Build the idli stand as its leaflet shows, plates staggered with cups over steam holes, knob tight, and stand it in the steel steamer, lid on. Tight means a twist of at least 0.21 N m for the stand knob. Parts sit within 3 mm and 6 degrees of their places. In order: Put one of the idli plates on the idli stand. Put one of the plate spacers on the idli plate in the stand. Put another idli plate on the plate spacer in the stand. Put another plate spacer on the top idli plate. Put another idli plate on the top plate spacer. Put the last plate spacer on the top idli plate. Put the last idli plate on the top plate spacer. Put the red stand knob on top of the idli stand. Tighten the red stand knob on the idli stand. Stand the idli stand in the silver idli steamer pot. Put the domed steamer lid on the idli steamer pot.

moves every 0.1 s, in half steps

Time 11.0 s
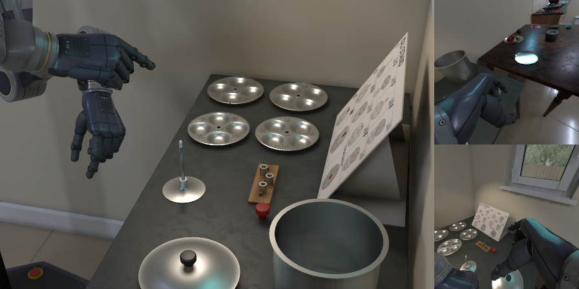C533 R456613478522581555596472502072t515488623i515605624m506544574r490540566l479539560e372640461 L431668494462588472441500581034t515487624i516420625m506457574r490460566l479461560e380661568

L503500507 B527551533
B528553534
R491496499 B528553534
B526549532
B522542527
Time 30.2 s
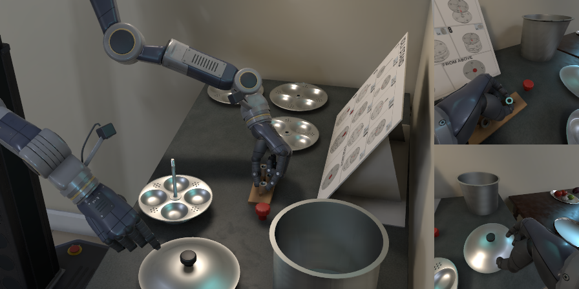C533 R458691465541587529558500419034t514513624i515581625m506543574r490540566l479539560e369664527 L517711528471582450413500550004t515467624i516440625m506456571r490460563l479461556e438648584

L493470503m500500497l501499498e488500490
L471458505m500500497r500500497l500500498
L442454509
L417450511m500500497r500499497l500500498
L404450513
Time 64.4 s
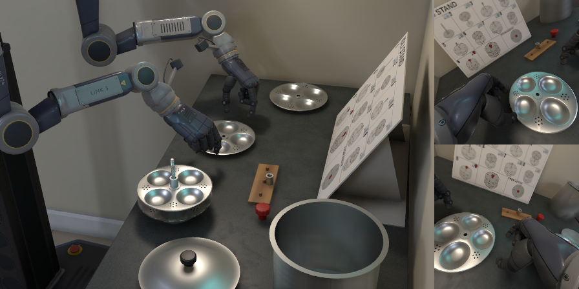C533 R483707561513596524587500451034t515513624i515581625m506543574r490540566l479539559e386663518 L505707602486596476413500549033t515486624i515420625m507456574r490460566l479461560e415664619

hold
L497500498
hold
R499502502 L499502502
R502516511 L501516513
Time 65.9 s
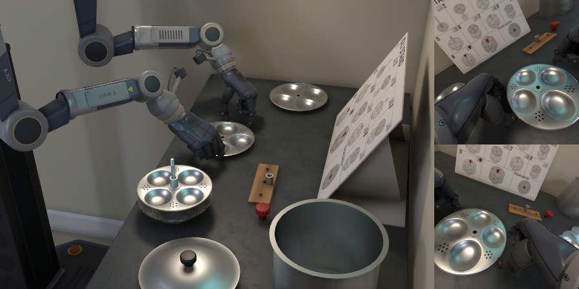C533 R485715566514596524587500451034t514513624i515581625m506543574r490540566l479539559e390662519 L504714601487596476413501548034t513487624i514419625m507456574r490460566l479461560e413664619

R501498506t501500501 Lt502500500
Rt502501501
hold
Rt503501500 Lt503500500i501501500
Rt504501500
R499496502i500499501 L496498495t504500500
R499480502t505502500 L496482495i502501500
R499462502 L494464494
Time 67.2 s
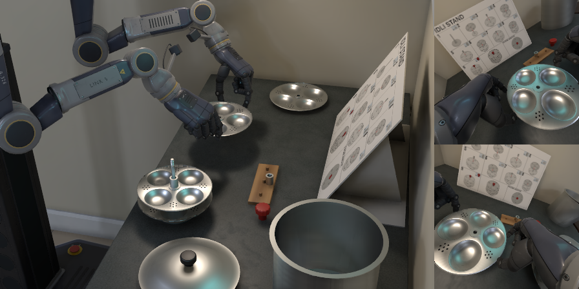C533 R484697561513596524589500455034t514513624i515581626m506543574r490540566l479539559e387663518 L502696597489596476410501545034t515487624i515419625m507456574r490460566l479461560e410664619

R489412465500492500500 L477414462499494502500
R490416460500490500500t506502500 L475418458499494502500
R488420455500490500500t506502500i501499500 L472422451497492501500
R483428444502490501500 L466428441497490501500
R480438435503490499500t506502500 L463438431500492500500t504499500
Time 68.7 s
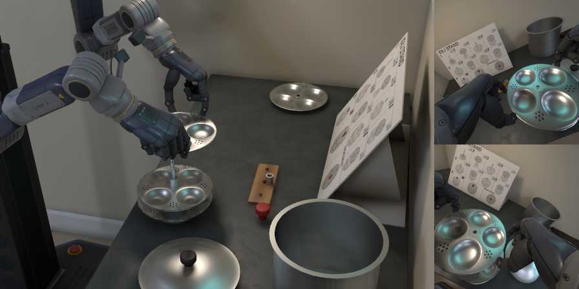C533 R466672502506596527598500479034t515513624i515581626m506543574r490540566l479539559e377664518 L474673542495596474402501521034t515487624i515420625m507456574r490460566l479461560e414664618

R482546460 L476542452497496501500
R492540486500498500500i500498499 L486536477
R497522501t506503500 L493522493t505498501
R498506506
hold
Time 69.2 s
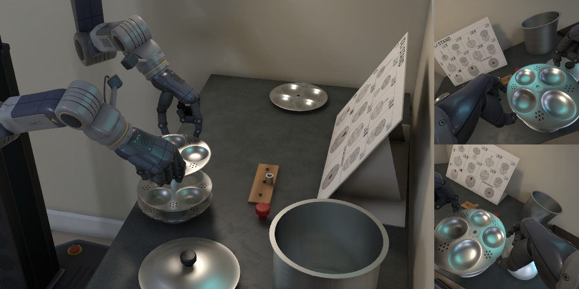C533 R464680496506596527598499481034t515513625i515580625m506543574r490540566l479539559e375664520 L471681536495596473402500519034t515487624i515420625m507456574r490460566l479461560e413664619

Rt506503499
R498500506 L496498495
R497506505 L496504495
R496514507500502500500 L498512496500502500500
R497520508 L497516498
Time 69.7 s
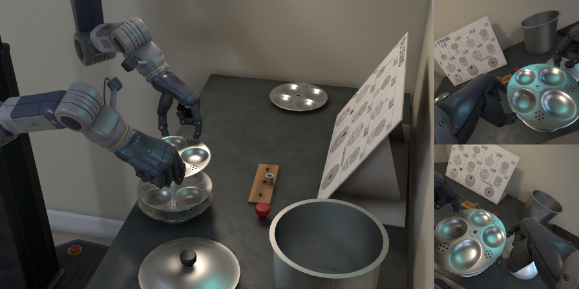C533 R464681496506596527598499481034t515513624i515580625m506543574r490540566l479539559e374664520 L471682536495596473402500519034t515487625i515420625m507456574r490460566l479461560e413664619

R500524507 L497522498i501503501
R498538506i501499500 L498538496t505499500
R498552506i501499501 L498552496
R498548506 L498548496
R498536506 L498532496
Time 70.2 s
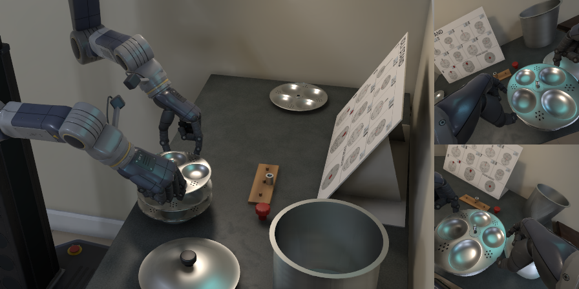C533 R464692496506596527598500481034t515513624i515581626m506543574r490540566l479539559e371664523 L472693536495596474402500519034t515487625i515420626m507456574r490460566l479461560e410664621

R500518507 L497516498i502503499
Rt506502501
Ri500498500 Lt505498499i502502499
Li501502500
R498500506
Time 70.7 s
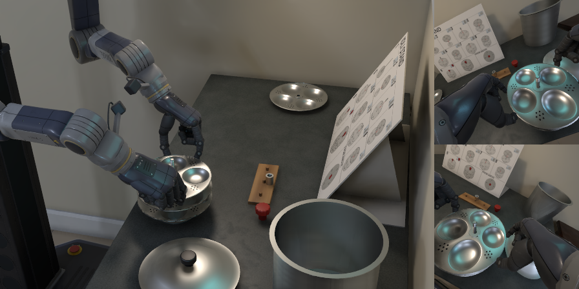C533 R464695496506596526598499481034t515513625i515580626m506543574r490540566l479539559e370664523 L471695537495596474402500519034t516487624i516420625m507456574r490460566l479461560e409664622

R497500501 L499498502
R496498495t506503500 L501494510
R495492490 L502480520t503498501
R496482483t503503500 L507466530i500501500
R501464484t500502500 L523468550498496499500t497500501i499499500
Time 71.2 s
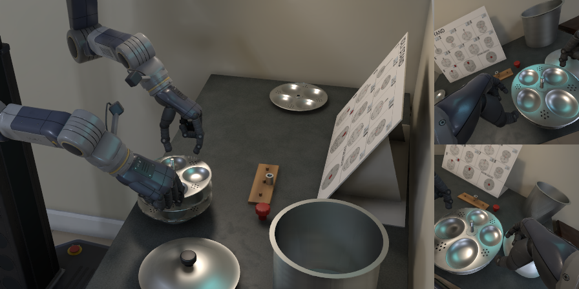C533 R463693493506596527598499481031t520515625i515579626m506543574r490540566l479539559e371664523 L472691540495596473402500520031t519485624i516422625m507456574r490460566l479461560e407664623

R509450489503500499500t496503500i500497500 L541476566497492501500t496501500i499498500
R526448504506502499500t495504499i500494499m500500499 L553490576497488501500
R543452522508502498500t496503500i500496500m500501500 L560504581496488500500
R554460534510502499500t498505499i500495499m500500499 L562510582496488500500
R560468540510502499500t500510498i501490498m500500497r500500497l500500498e536494466 L562510582496486500500
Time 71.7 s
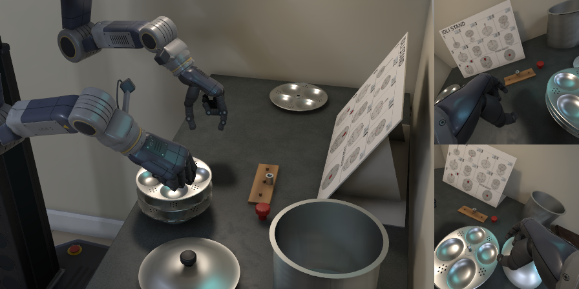C533 R472680496507594532598500479024t515520624i515574625m506544574r490540566l479539559e380664516 L487689560498595469401501510033t516486624i515420625m507456574r490460566l479461560e402664625

R561478541509502496500t500501500i500497500m500500501r500499500l499500500 L563510580497486498500
R562486540509502496500t500505499i500494499m500500499r500500499l500500499 L562510582497486498500i500501500
R563490542509502496500t499496501i499504501m500500502r500500502l500500501 L562510582496486500500
R566494542509502496500 L562510582496488500500t500499500
R566502542509502496500 L563510580498488499500
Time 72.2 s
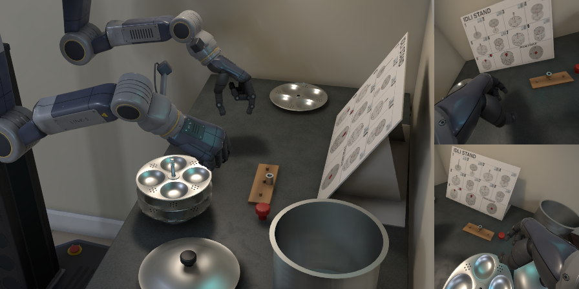C533 R488677507509591540598500478017t515524624i515569625m506543573r490540565l478539559e390661509 L503692580501594466400501498033t516486624i515421625m507456574r490460566l479461560e405664621

R563508542509502496500 L562510582498486499500
R560516540509502496500 L560510581496486500500
R559526538511502498500 L560510581496488500500t500499500i500501500
R554538534511502498500 L561508579497488498500
R549548531509502496500 L561508579497486498500
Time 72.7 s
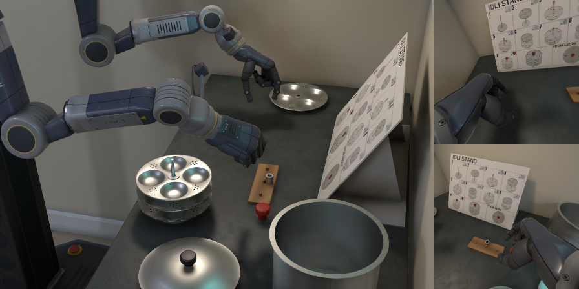C533 R508683518511586549597500477021t515522624i515572625m506544574r490540566l478539559e401658507 L523695604506593463401501486031t516485624i515422625m507456574r490460566l479461560e417664618

R543556530509502496500 L560510581496486500500t499500500
R539560527509504496500 L562510582497486501500t500499500i500501500
R534564529508504495500 L560508581498486499500t499500500e566484516
R527562529505502496500 L561510579498486499500t500499500
R514550526 L559516578497486498500
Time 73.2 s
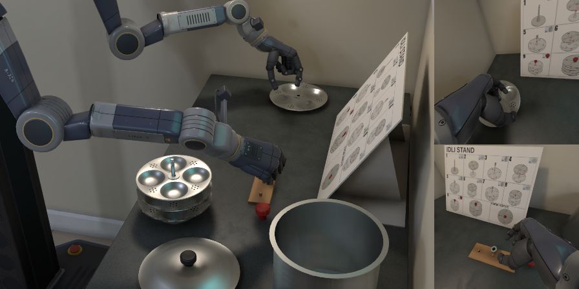C533 R519699527514582555597500475021t515522624i515572625m506544574r490540566l478539559e407655509 L540699626511591461404500473030t515484624i515422625m507456574r490460566l479461560e434660620

R507532519 L554520572497488498500
R501516510 L534530548
R498504503501500498500 L514534519501496498500
L501522503
L497504498
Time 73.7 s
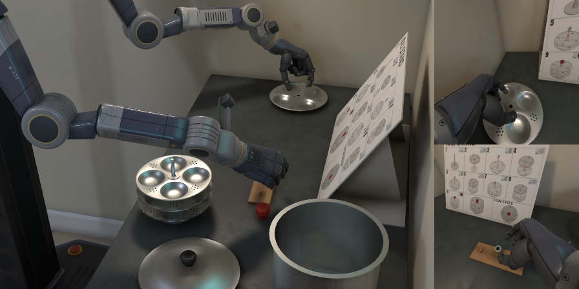C533 R520704530515582556597500475021t515522624i515572625m506544574r490540566l478539559e409655510 L549706637514590460405500468030t515484624i515422625m507456574r490460566l479461560e443655624

hold
L497498498500500500500
R497500501t500502500i500499500
R500512507t500501500
R501524517t500501500i500499500
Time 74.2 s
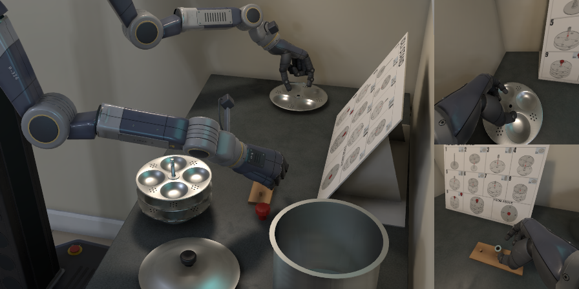C533 R520705531515582555597499475020t515523624i515571625m506544574r490540566l478539559e409654510 L549706637514590460405500467030t515484624i515422625m507456574r490460566l479461560e443656624

R502530520t500505499i500496499m500500499r500500499
R503528518t500501500i499500500m500500501r499500500
R500516512499502502500t500504499i500496499m500500499r500500499
Rt500498501i500501501m500500501r500500501
R496498500500500500500
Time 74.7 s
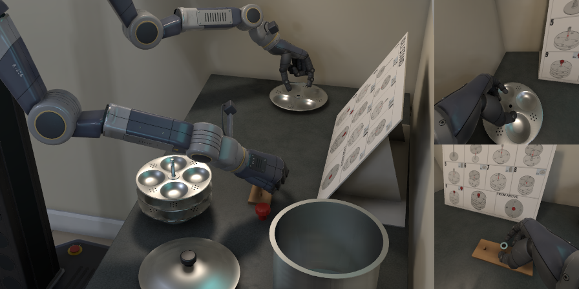C533 R521711534515582555597500474015t515526624i515569625m506543574r490540566l478539559e411654512 L549706637514590460405500467030t515484624i515422625m507456574r490460566l479461560e443656624

Rt500502501i500498501
Rt500506500i500494500
R498498499t500507500i500493500
Rt500506500i500493500
Rt500505500i501493500
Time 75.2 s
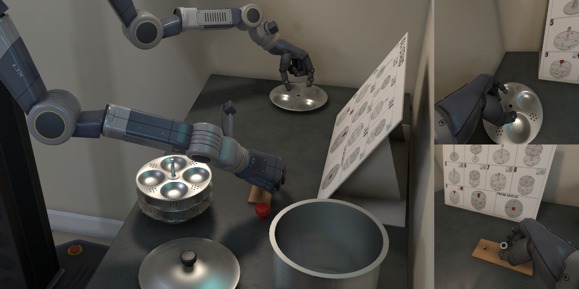C533 R521711534514582555597500474008t515530625i515563626m506543574r490540567l478539559e411654512 L549706637514590460405500467030t515484624i515422625m507456574r490460566l479461560e443656624

Rt500506500i501493500 L498498499
Rt500502499i501497499r500500499
Rt500506498i501493498m500500499
Rt500511496i501490496m500500497r500500497l501500498
Rt500510497i501491497r500500497
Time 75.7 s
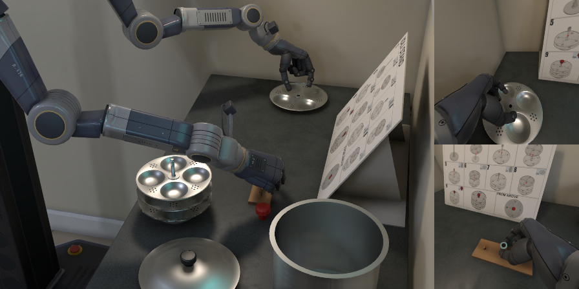C533 R521711534514582555597500474005t515532625i516560626m506544573r490540565l479539559e411654512 L549706637514590460405500467030t515484624i515422625m507456574r490460566l479461560e443656624

R497496501t500506498i500495498m500500497r500500497l501501497
R498486499m500500497r500500497
R494472498m500500497r500500497l500500498
R475460491t501506499m500500497r500501498l500500498
R456452484
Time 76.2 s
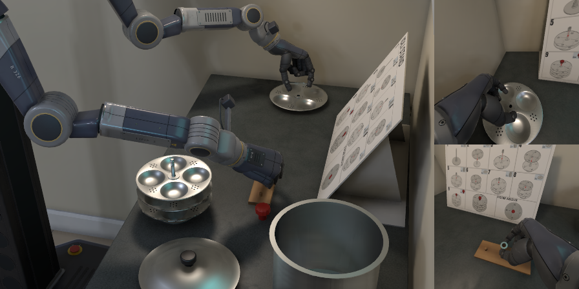C533 R519706534515582555597500474005t515532624i515560626m507544569r490540561l479540555e408655511 L549706637514590460405500467030t515484624i515422625m507456574r490460566l479461560e443656624

R435446475i501494498m500500498r500501499l500501499
R421446471t501508498i501492498m500500498r500501498l500501499
R415448470t501509498i501491498m500500497l500501498
R415448470t502510497i502490497r500501498
R415448470t502511497i502489497m500501498r499501498l500501498
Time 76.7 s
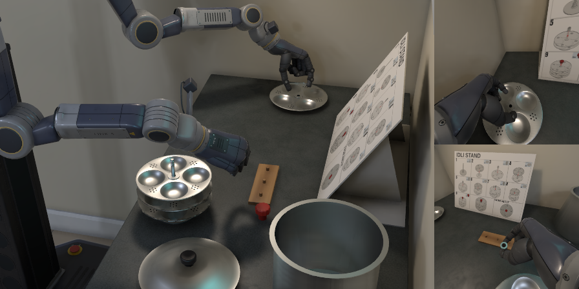C533 R499692526515582555596500474004t515533625i516560626m507544565r490542559l478541553e389662514 L549706636514590460405500467030t515484624i515422625m507456574r490460566l479461560e443655624

R415446470t502512496i502488496m500501498r499501498
R415446470
R415448470r500501499l500500499
R413450469m500500499r500501499
R417456471
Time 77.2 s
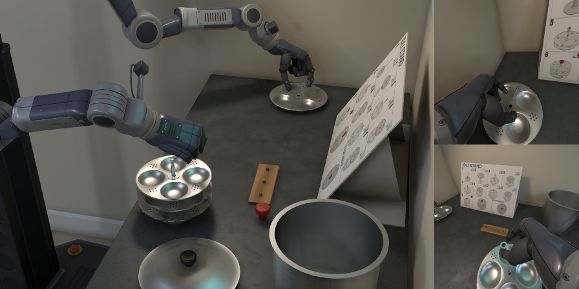C533 R476677518515582555596500474004t515533624i516560626m507545563r490543556l478542551e374664520 L549706636514590460405500467030t515484624i515422625m507456574r490460566l479461560e443655624

R440482479
R467506489
R486512496t502510497i502490496
Rt502506499i501494498
Rt501505499i500495499m500500502r500499501l501500501
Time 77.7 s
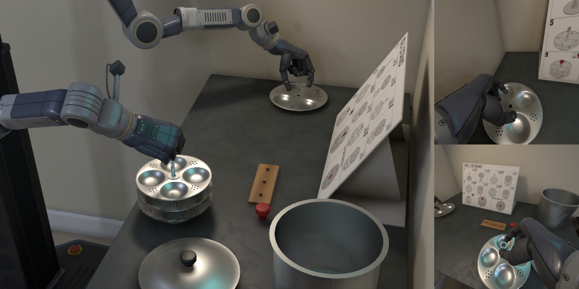C533 R468676516515582555597500474005t516533624i516560626m507545563r490543556l478542551e369664524 L549706636514590460405500467030t515484624i515422625m507456574r490460566l479461560e443655624

Rm500499503r500499502l501499502
hold
R497504498i501494498r500499502l500499502
R495512497
R497518498
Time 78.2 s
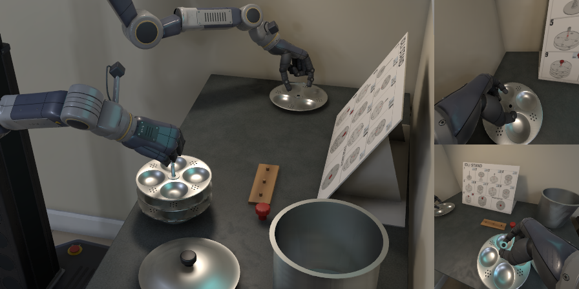C533 R467677515514582555597500474005t516532625i515560626m507544566r490542559l478540553e369664524 L549706636514590460405500467030t515484624i515422625m507456574r490460566l479461560e443655624

R498522499
R498534499
R498548499
R498546499
R496532500
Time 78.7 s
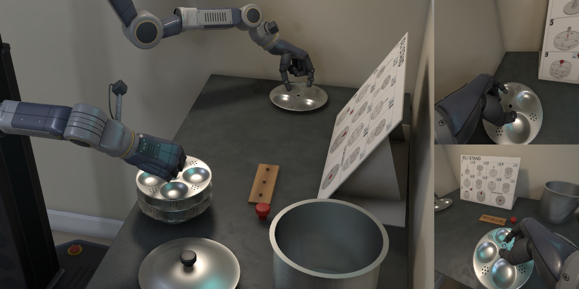C533 R467688515514582555597500475005t516532625i516560626m507544566r490541559l478540554e367664526 L549706636514591460405500467030t515484624i515422625m507456574r490460566l479461560e443655624

R497516498
R498504499
hold
hold
Rt500503499i500497499 L498526499
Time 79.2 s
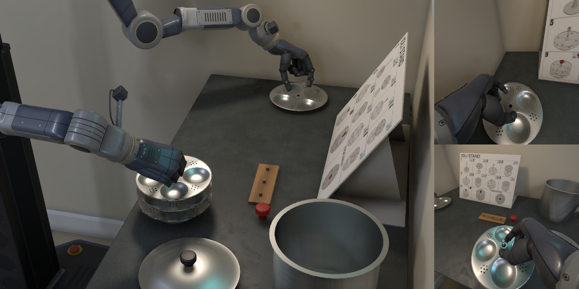C533 R467690515514582555597500474005t516532625i516560626m507544566r490541559l478540554e366664526 L549706636514590460405500467030t515484624i515422625m507456574r490460566l479461560e443655624

Rt501500500i500499500 L497550498
Rt500498500i500501500 L483538489
R497496498t500497500i500503500 L466510479
R493484489t500496500i500504500 L446500461
R492466479t500501500i500501500 L434500451
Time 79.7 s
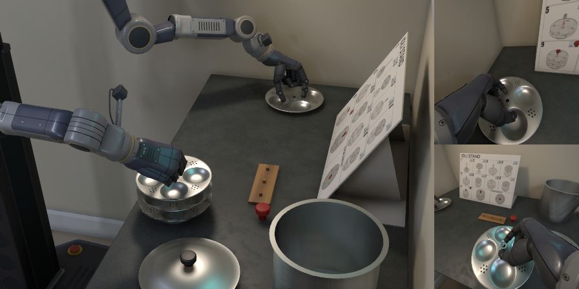C533 R467689514514582555597500474010t516529625i516563626m507544566r490541559l478540554e366664526 L543713632515590460406501467030t515484624i515421625m507456574r490460566l479461560e437659622

R500444486498496499500t500494500i500507500m500500502r500500502l501499502 L430500446
R509430501496492500500t499497500i499504500l501499504 L430502446
R526430533493486500500t499489500i499511500m500498504 L429502448i500503500
R542438565493482500500t499498500i499502500m500498504r500500502l500500504 L429502448
R550452582491482499500t500492500i500508500m500499504r500500502l500500502 L429502448
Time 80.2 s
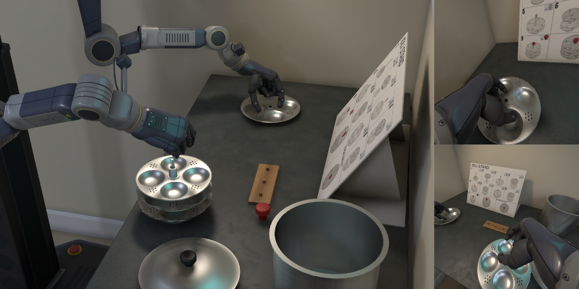C533 R472672519510585553599499484021t515521625i515572626m507542570r490541562l479539558e376664519 L525713619515591460406501467030t515484624i515421625m507456574r490460566l479461560e415664619

R551464587489482498500t500499500i500501500m499501504r500500502l500500502 L429502448
R551476592489480498500t500492500i500508500r500500502 L429502448i500504500
R553486593491480499500r500500502 L429502448
R555496592491482499500i500505499 L430502446
R555508592489482498500r500499501e568480486 L432502447
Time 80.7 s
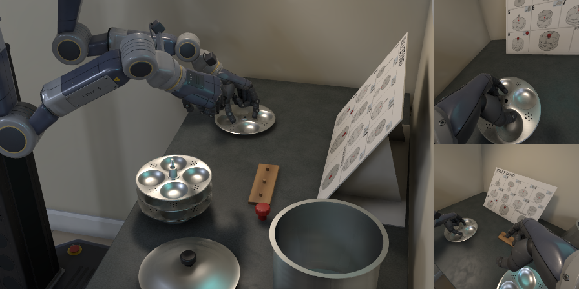C533 R487667544501589545600498502033t515514625i515580626m506543574r490541565l478539560e393661513 L507713605515591460406501467030t515484624i515422626m507456574r490460566l479461560e396663622

R552524590489480498500r500499501 L443502459
R549538583489480498500 L459500472
R544556576489480498500 L477486483501500503500
R539572565489480498500 L488468500t500501500i500502499
R532584558489480498500 L485458531505498503500i500499500
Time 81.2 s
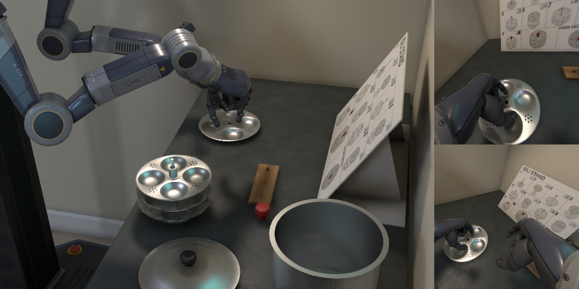C533 R499677563494593536598499520034t515513625i515580625m506543574r490540566l478539560e409655514 L498711599514591461406501467029t515484624i515424626m507456574r490460566l479461560e388661624

R527590550490482496500 L473458561513498506500t500503500i500496500
R524594544492484497500 L465464585517496506500i500496500
R520592536492486497500 L462478590517496506500i500497500
R512576522495492497500 L473506561513498506500
R505556508498496499500 L487526527
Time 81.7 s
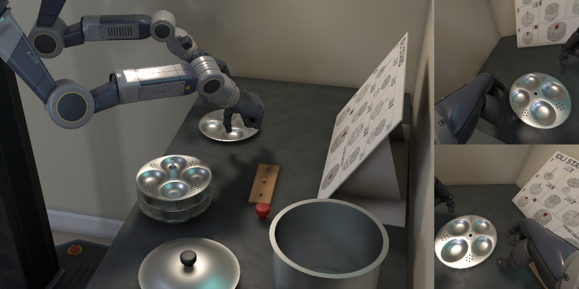C533 R507703576490596526594500535034t515513625i515580625m506543574r490540566l478539560e417650519 L490704619510596473407500464033t515487624i515420625m507456574r490460566l479461560e382659624

R498530499 L495522508
R498508496 L497508501
hold
hold
R502528504 L502526504503500499500
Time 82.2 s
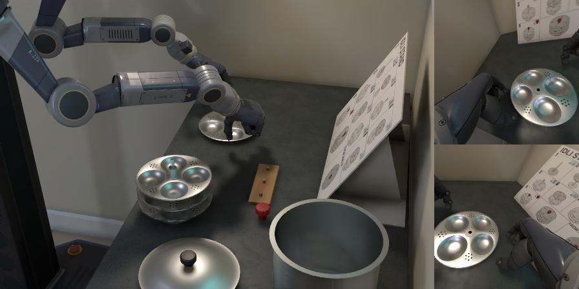C533 R507707576490596526593501536034t515513625i515580625m506543574r490540566l478539560e418650520 L490707620510596474407500464034t515487624i515420625m507456574r490460566l479461560e381659624

R506552509501502498500 L506550509
R504538509 L507538500
R498510506 L506512490
R495498504 L504498483
R492498505 L502496485
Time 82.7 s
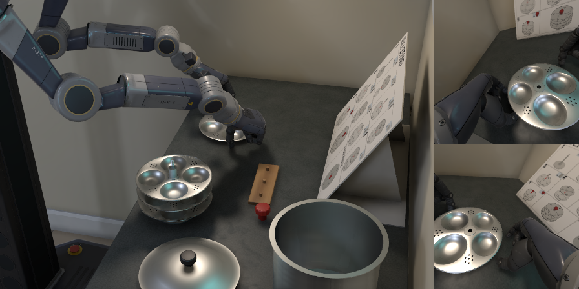C533 R508714578490596526594500535034t515513625i515580625m506543574r490540566l478539560e419649523 L492714619510596475407500464034t515487624i515420625m507456574r490460566l479461560e384660624

R493498507 L503498488
R495498508 L501500491
R496498507
R496498507
hold
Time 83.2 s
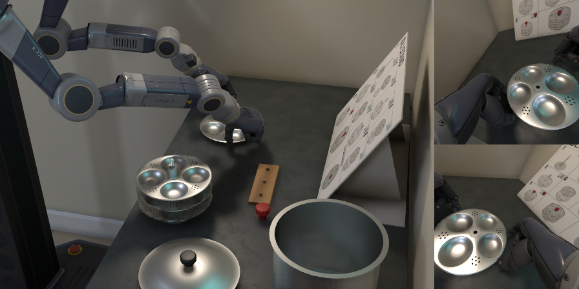C533 R507714580491596526594500535034t513513625i514581625m506543574r490540566l478539560e419649523 L493714618510596475407500464034t514487624i515420625m507456574r490460566l479461560e384660624

Rt503501500i501499501
Lt502499500
Rt504501500
R496496502t504501499 L499496497
R496482502i502499500 L500480496i501501500
R493462500t505501500 L500462493t503499500
R486442489500506500500 L498440485498506499500
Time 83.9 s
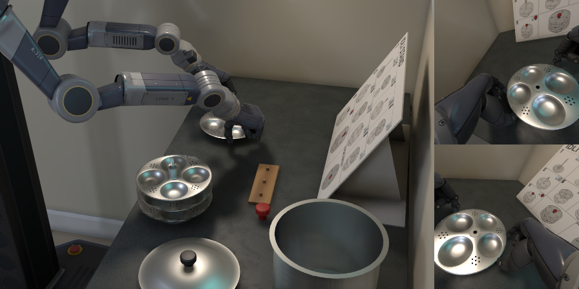C533 R507712580491596526594500535034t514513624i515581626m506543574r490540566l478539560e418650522 L493712618510596475407500464034t514487624i514419625m507456574r490460566l479461560e384660624

R477426476500512500500 L497424475498512499500
R470418465500516500500 L497416463500516500500
R466416460502518501500t504502500 L498412458500520500500t504499500
R465414459502518501500 L497412456498522499500i502502500
R466416457502520501500 L497414453498522499500
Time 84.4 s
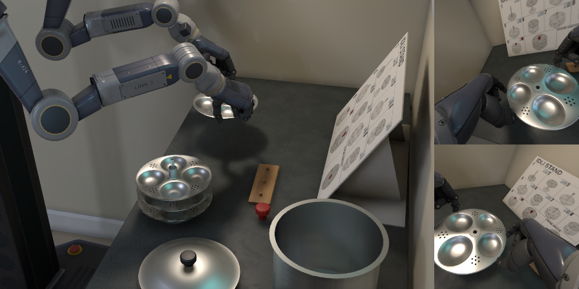C533 R501692571495596527597499522034t515513624i515581626m506543574r490540566l478539560e408656517 L492692611506596474403500476034t514487624i515419625m507456574r490460566l479461560e388661624

R463420453501520503500i500498499 L495418447498522499500
R459424448501520503500 L494422442500522500500t504499501
R455432441500522500500 L491432433499524502500t505499501
R452444434500522500500i501498500 L487442423497524501500
R449456427501522503500t505502500 L484454417498524499500
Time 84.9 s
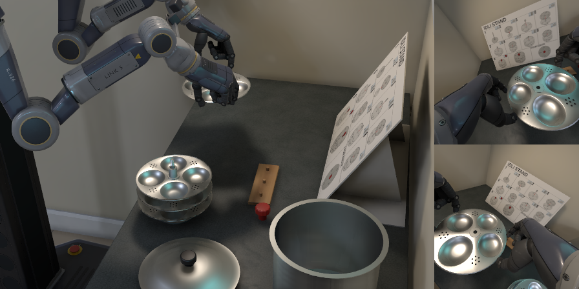C533 R490671554501596527600499500034t514513624i515580625m506543574r490540566l478539560e399660515 L490671594501596473400500498034t514487625i516420625m507456574r490460566l479461560e399664622

R448468422501522503500 L481466410500524500500t505498500
R447482419500520500500t505502501 L479480406499524502500i500502501
R447492419500520500500i501498501 L478490403497522501500
R447498419501520503500 L477498402498522499500
R447502419501518503500 L477502402498522499500t506498500
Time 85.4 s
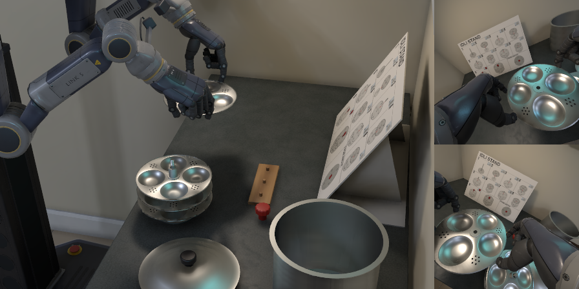C533 R477666531506596527598499480034t515513625i515581626m506543574r490540566l478539560e385663516 L485666571495597474402500518034t514487625i515420626m507456574r490460566l479461560e408664621

R449508420500518500500t505502500 L477506402497522501500t506498499
R449514423500520500500 L477510402499520502500i501502499
R451520424502520501500i502497500 L476518404499520502500
R452524427500520500500 L477526405498522499500
R452534430500518500500 L478534408498520499500t507497500
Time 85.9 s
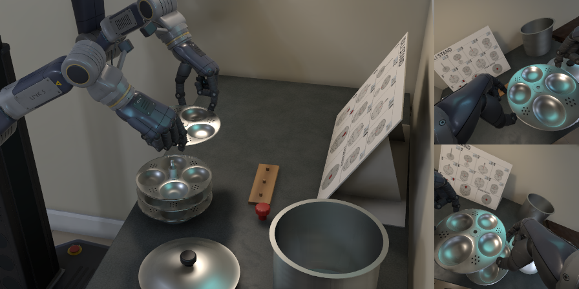C533 R464671508511596526592500462034t515513625i515581626m506543574r490540566l478539560e371664522 L480671546490597476407500537034t514487624i515420625m507456574r490460566l479461560e416664617

R457542437500516500500t505502499 L480540416497518501500i501501500
R472542461500512500500 L484540443497512501500
R487538487 L489536472498506499500
R494522501i501496499 L492520490t507497501
R498506506
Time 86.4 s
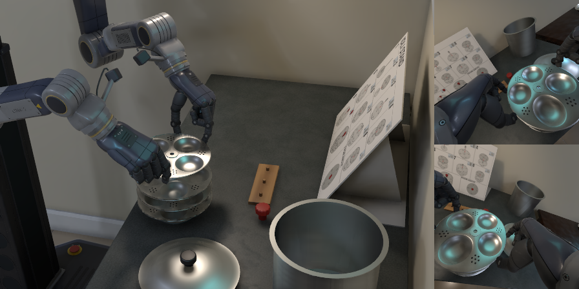C533 R458680498513596524589500454033t516514624i515581626m506543574r490540566l478539560e364663527 L478680534488597477411499545034t515487624i515420625m507456574r490460566l479461560e417663615

Rt504502500 L495500497497500501500i500501500
Lt507496500
hold
R500502507t503502501
R499506509 L497504498
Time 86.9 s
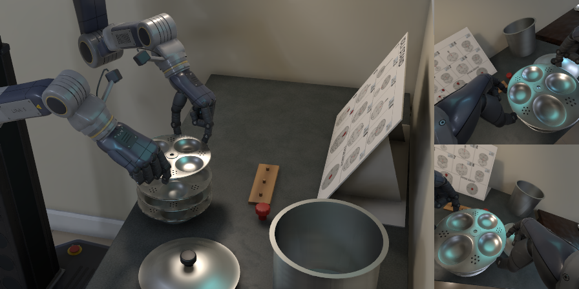C533 R458681498513596524589499454034t516513624i515580625m506543574r490540566l478539560e364663527 L477681534488596477411500546034t515487625i515420625m507456574r490460566l479461560e417664615

R498512511502500501500i501497501 L496512500
R498518511 L496518500
R499522509501500498500 L497520498
R500524507i501496500 L497522498498500499500
R500526507t503501500 L495524497
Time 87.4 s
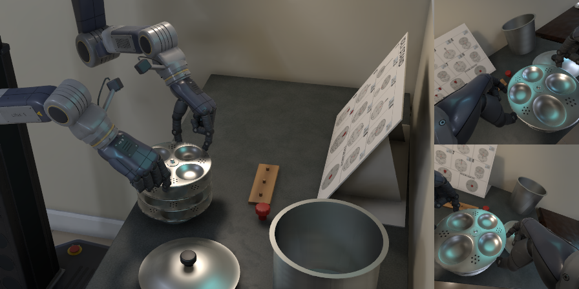C533 R458686498513596524588500453033t515514625i515581626m506543574r490540566l478539560e361663529 L478686535488596477411500546033t515486625i515420625m507456574r490460566l479461560e415664617

R500518507 L495516497
hold
hold
R496500502 L499500502
R493498496 L502498508
R491488487t502502499i501497499 L506488516i500500501
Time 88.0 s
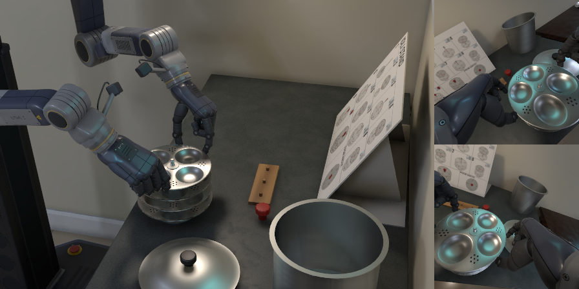C533 R457688498513596525588500453033t517513625i515579626m506543574r490540566l478539560e361662530 L478688535488596476411500546032t518485625i515421625m507456574r490460566l479461560e414664618

R488472481 L509472523i500499500
R485450479t498499500i500501500 L511448524500500500500t499500500
R487434480i499503500 L509432523t495502500
R491438485t498498500 L505438518t494503500
R494454491i499502500 L502454511
